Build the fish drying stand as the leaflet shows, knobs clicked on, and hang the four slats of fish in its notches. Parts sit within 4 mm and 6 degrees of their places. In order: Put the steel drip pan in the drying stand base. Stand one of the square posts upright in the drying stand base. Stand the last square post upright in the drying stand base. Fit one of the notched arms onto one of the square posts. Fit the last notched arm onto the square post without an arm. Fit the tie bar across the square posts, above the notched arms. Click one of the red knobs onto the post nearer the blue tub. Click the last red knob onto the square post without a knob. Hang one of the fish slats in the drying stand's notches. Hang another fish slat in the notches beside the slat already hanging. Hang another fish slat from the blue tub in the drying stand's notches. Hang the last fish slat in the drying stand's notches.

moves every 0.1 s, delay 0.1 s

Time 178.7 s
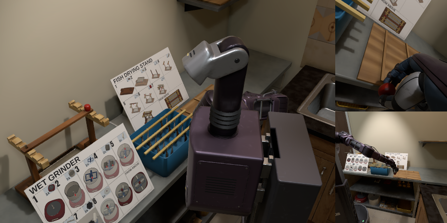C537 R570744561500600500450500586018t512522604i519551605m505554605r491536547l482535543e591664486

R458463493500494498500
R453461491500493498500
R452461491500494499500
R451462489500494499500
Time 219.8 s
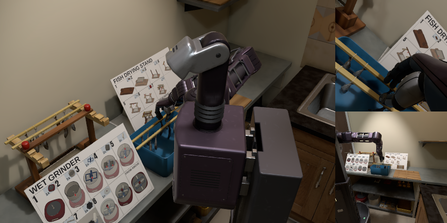C537 R498725541500600500421500562017t512524605i520554606m505554606r492534555l482533550e567641510

hold
hold
R499508498
R498516498
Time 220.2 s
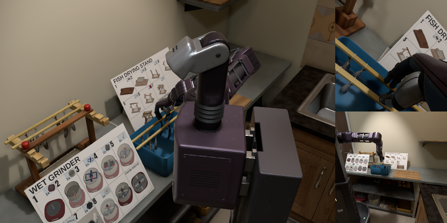C537 R497726541500600500422500562017t512524605i520554606m505554606r492534555l482533550e567641510

R498520499500499500500
R498521500
R499520499
R499517499
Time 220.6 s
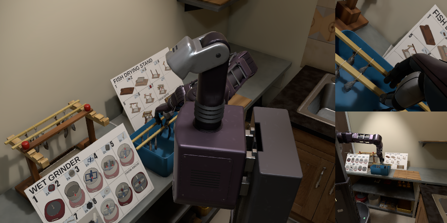C537 R497733541500600500421500561017t512524605i520554606m505554606r492534555l482533550e565646511

R499510499
R499504499
hold
Rt500506500i500494500m500495500
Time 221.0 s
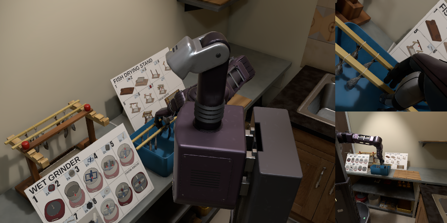C537 R497738541500600500421500561017t512524605i520554606m505554606r492534555l482533550e564650512

hold
Rt500506500i500493500m500494500
Rt500506500i500493500m500494500
Rt500501499i500498499m500496499
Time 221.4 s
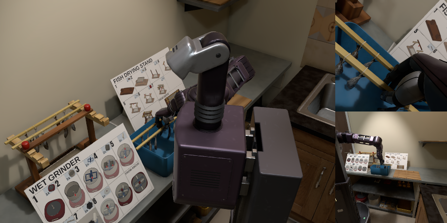C537 R497738541500600500421500561008t513529605i520549606m505550606r492534555l482533550e564650512

Rt501507497i499496498m500498498
Rt501512495i499495497m500497497r500500498l500500498
Rt502516495i499494498m500496498
R499497499t501514496i499493498m500495498r500500497l500500498
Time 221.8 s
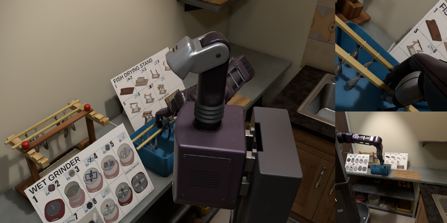C537 R497738541500600500421500561006t512529604i520548606m505549605r492534555l482533550e564650512

R499489498i498493497m499494497l501500498
R499479498t502512496i498492497m499493497r500500498
R500467499r500500498l500500498
R500458499
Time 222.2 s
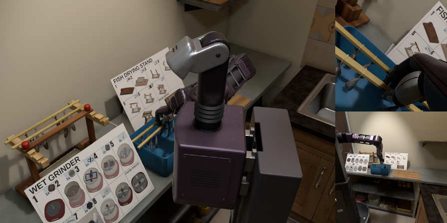C537 R497734541500600500421500561005t512530605i520548606m505549605r492534552l483533547e565647511

R499454499m500494497r500500498l500500498e508469494
R498455498
R499463499r499500498l500501498
R499472499
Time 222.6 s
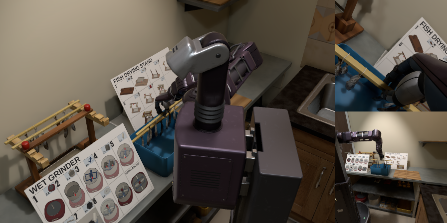C537 R497714541500600500421500561005t513530605i520548606m505548605r492534549l482533545e568632509

R499485499
Rr500501499l500501499
hold
hold
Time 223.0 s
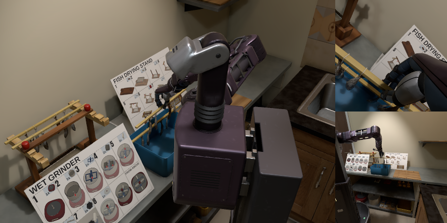C537 R497709541500600500421500561005t513530605i520548606m505548605r492534548l482535543e569629508

hold
hold
Rr500501499
R499501499
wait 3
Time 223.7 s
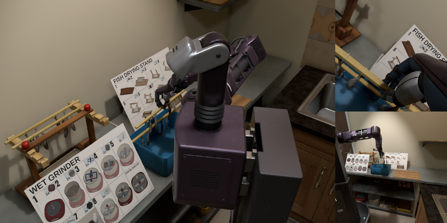C537 R497709541500600500421500561005t513530605i520548606m505548605r492535547l482535543e569629508

R493489503501501503500
R485477508502503505500
R477465514504504508500
R471458517505505509500
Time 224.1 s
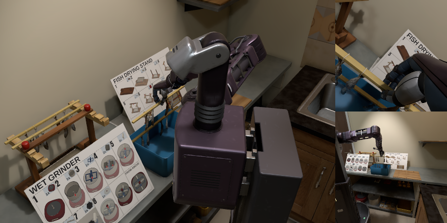C537 R493704543495600502423495563005t513530605i520548606m505548605r492535547l482535543e569629508

R466456514505504509500
R462457508504503508500
R458462497504500506500
R453467487504498504500
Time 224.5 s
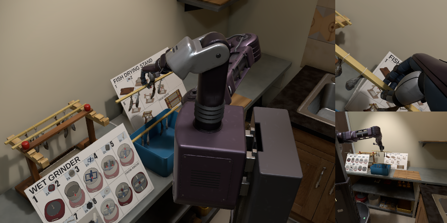C537 R479686549484598509427482566005t513530605i520548606m505548605r492535547l482535543e566628510

R451474476504496501500e473512517
R451479470503496499500e467513518
R452483465501497498500e460513518
R453487462500498497500
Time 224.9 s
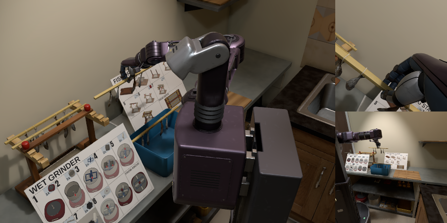C537 R460676540482598512424479562005t513530605i520548606m505548605r492535547l482535543e555632516

R455489459498498496500
R458491459497499496500
R466493465497499496500
R475495473498500497500
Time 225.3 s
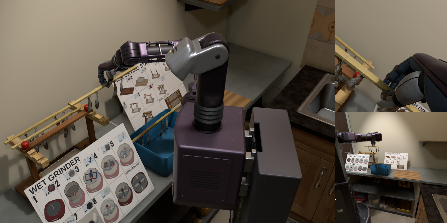C537 R442672524487599509422485561005t513530605i520548606m505548605r492535547l482535543e535639522

R481496479498500498500e471506501
R482496480498500498500
R480496479498499498500
R479497478498499498500
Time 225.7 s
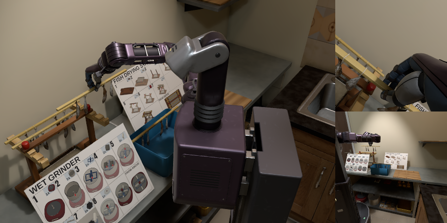C537 R433670514491599505421490561005t513530605i520548606m505548605r492535547l482535543e517642523

R479495479499500498500
R481495479499500498500e476473494
R476497475498500497500e469473491
R468502467497500496500e460472486
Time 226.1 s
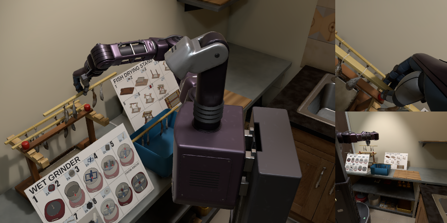C537 R424669505495600503421494561005t513530605i520548606m505548605r492535547l482535543e506633520

R464515466497500496500e456476482
R468532473498501497500e461486482
R477547483t502513495m500495498r500501500e469500486
R486554493500502500500e477514491
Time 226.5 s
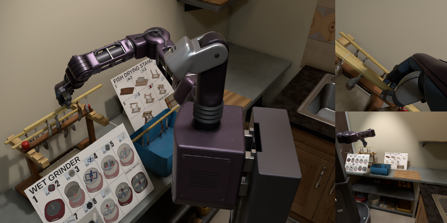C537 R412678495500600500421500562005t513530605i520548606m505548605r492535547l482535543e492626514

R492552498e483519494
R496543499e489522497
R498528498
hold
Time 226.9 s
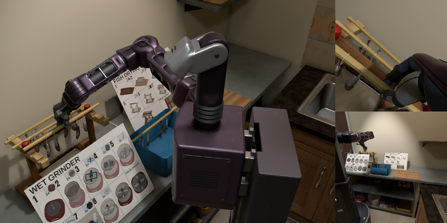C537 R409697494500600500422500563005t513530604i520548606m506549605r492536547l482535543e485632511

R501502499
hold
hold
hold
